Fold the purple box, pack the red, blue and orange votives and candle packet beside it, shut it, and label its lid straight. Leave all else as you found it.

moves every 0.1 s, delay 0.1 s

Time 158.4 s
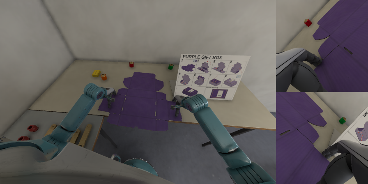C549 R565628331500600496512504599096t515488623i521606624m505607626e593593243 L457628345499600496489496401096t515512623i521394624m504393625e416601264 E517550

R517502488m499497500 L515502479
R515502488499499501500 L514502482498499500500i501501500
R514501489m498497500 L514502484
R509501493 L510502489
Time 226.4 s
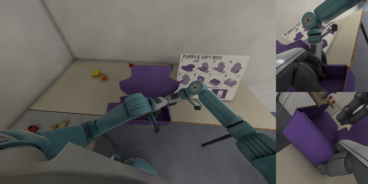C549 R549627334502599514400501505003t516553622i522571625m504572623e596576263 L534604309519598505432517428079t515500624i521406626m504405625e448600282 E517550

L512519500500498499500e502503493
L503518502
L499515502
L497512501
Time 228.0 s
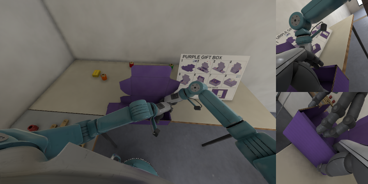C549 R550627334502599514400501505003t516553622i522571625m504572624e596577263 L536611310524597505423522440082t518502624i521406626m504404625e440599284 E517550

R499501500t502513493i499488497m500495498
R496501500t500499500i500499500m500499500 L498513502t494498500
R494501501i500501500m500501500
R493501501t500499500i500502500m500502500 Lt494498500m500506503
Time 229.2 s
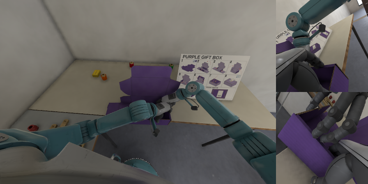C549 R546627334502599514400501505043t516520623i521576625m504578625e594577264 L536612310523597505423522440075t517496625i521410626m504403624e439600284 E517550

Rt500504502i500496500m500496500 Li500502500
Ri500496500m500496500 Lt499496500
Rm500496500 Lt498498500i500501500
Rm500495500 Lt498499500i499500500m500505502
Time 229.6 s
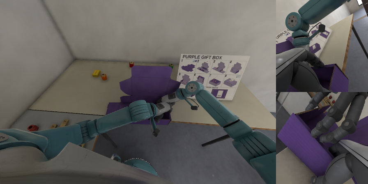C549 R546627334502599514400501505034t516523624i521571625m504573625e594577264 L536612310523597505423522440074t517496625i521410626m504403624e439600284 E517550

L500508500497498504500t498501500i500499500
L503502499497493504500i500498500m500504502
L501494498496490504500t499501500m499504501
L494487497497489503500t500502500i500498500m499502501
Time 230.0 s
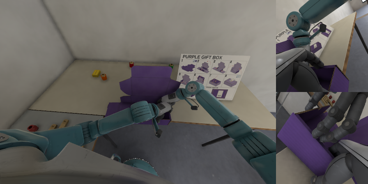C549 R546627334502599514400501505032t516523625i521570625m504570625e594577264 L537612309522597506427520435076t515497625i521409626m505404625e441600283 E517550

L483480497498491501500t500504499i500497499
L471477497499494500500m500499500
L472482499500496501500
L485491500
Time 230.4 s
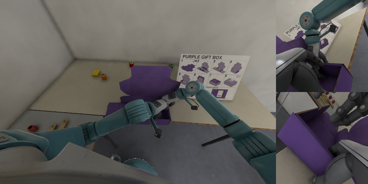C549 R546627334502599514400501505032t516523625i521570625m504570625e594577264 L527603308520598506435518426080t515501624i521406625m504406625e441601281 E517550

hold
hold
hold
R499487498t499497500i500503500m500504500 L479500510497505502500t500501501i500499501m500498500
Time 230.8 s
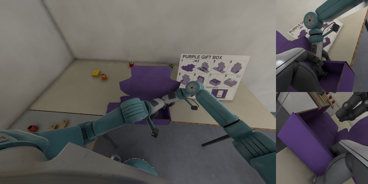C550 R546627334502599514400501505032t516523625i521570625m504570625e594577264 L526602308519598506435517426081t515501624i521405625m504406625e441600282 E517550

R499473497t499491500i500509500m500509500 L458500520495510504500t500507500i500493500m500493500e454486517
R499466497t500486500i500514500m500514500 L447499525494513504500t500511499i500490499m500488500
R498468496t500483500i500517500m500517500 L447499525494513505500i500491499
R498469495t500482500i500518500m500518500 L448500524494512505500
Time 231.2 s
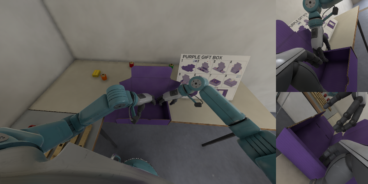C550 R545616333502599514400502505052t515514625i521581625m504580625e597574264 L509602316514599497424509435096t515510624i521397625m504397626e426596287 E517550

R496472495499501500500t500481499i500517500m500518500 L448500522494511505500
R489480495497507501500t500482498i500514500m500517500 L447500518494509505500
R483489495496513502500 L446500514495506505500
R478497493496517502500t500494499i500506499 L446501511496504505500
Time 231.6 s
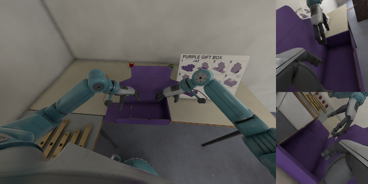C550 R541606331502599511401501514096t515489623i521603625m504604626e598572265 L484602324505599487415498447096t515512623i521396625m504394625e401582288 E517550

R476501493495519502500 L446501509497503505500e463476485
R474503493495520503500 L446502509497503505500
R475505493495519503500 L447502509497503505500
R478510493496517502500 L453503511498502505500
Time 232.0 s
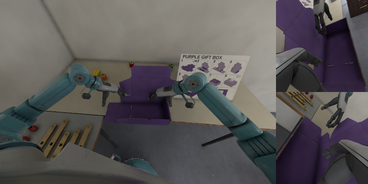C550 R531607327501600503409500541096t515488623i521605625m504606625e595576264 L461603328498599483413490452096t515512623i521396625m504393625e387570282 E517550

R482517495496514502500 L462504514498502504500
R489529497498508501500 L478506519498502503500
R495540499 L493508523
R500542499 L501509525499501502500
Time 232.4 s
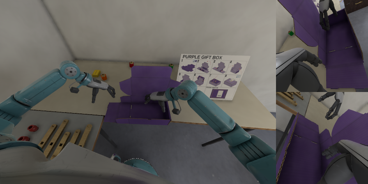C549 R526616326500600500415500553096t515488623i521605625m504606625e592580262 L450604334494598481412486454096t515512623i521396625m504393625e384566281 E517550

R501536500 L502508525500502502500
R500527500 L502508525500502502500
R500519500 L502509523
R500511499m500501500 L501506515
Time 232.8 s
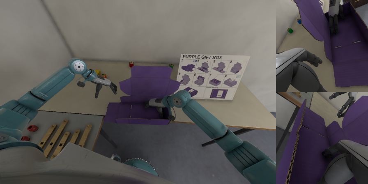C549 R525629326499600501415498553096t515488623i521605625m504604625e590585258 L451608346491598480412483456096t515512623i521396625m504393625e392571291 E517550

hold
Rm500503501
hold
Rm500504501
Rm500505501 L500500501e505507500
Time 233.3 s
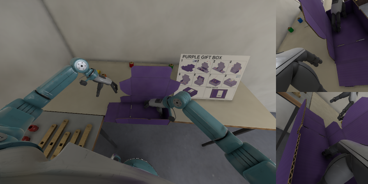C549 R525629326498600502415497553096t515487623i521605625m504604625e590586258 L451609347491598480412483456096t515512623i521396625m504393625e393571291 E517550

R501509499497500498500 Le513517498
Rm500506501 Le520524497
Le524526497
Rt501501501 L500501501e526525498
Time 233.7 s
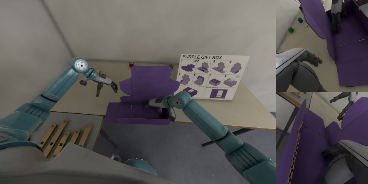C549 R525629326498600502415497553096t515487623i521605625m504604625e590586258 L451609347491598481412483456096t515512623i521396625m504393625e400580290 E517550

Rm500507500 Le528523499
Le522516500
Rm499508500
Rm499508500
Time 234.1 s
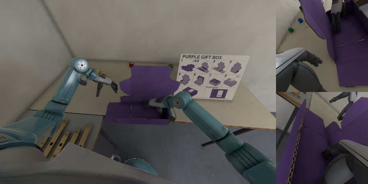C549 R525628326498600502415497553096t515488623i521605625m505605626e590586258 L451609347491598480412483456096t515512623i521396625m504393625e408587289 E517550

Rm499508500
hold
hold
Rm499503500 L515509498499500501500
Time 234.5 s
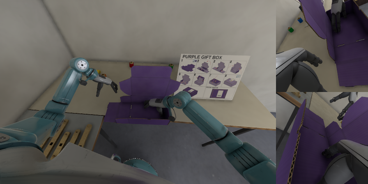C549 R525629326498600502415497553096t515487623i521605625m504611625e590586258 L451609347491598480412483456096t515512623i521396625m504393625e408587289 E517550

L528517494498499502500
Rt501502501m500499500 L529516485498497504500
L521509477499497504500
Rm500498501 L514506470501498498500
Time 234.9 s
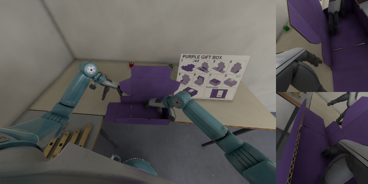C549 R525629326498600502415497553096t515487623i521605625m504611625e590586258 L460614343487597478414478454096t515512623i521396625m504393625e412589289 E517550

Rm500497501 L511506468504499491500e495517463
Rm500496501 L514508470507500486500
Rm500495501 L520509475508501485500i501497499
Rt501503501m500494501 L525507480507503486500
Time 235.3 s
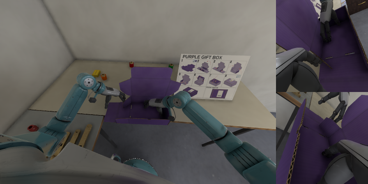C549 R525629326498600502415498553096t515486623i521605625m504611624e590586258 L468617329504599487412497452096t515512623i520396625m504393625e411597271 E517550

Rm500494502 L529505486505505488500i501497499
Rt501504501m500493502 L531503495503509492500i501497499
Rm500492502 L531502505501513496500
Rt501505501m500491502 L527501517500514499500i501500500
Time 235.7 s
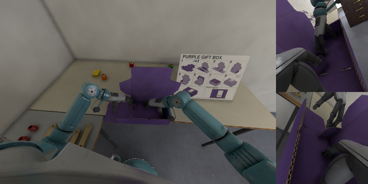C549 R525629326498600502415498553096t515486622i521605625m504611624e590586258 L479618326514599491409510461096t515512623i521393624m504394626e414600266 E517550

Rt501505502m500490503 L520498523501513500500i500501500
L508484514503506501500e510495521
Rm501489503 L497469501506499501500i499501500
Rt500506502m501489503 L483465496507497501500
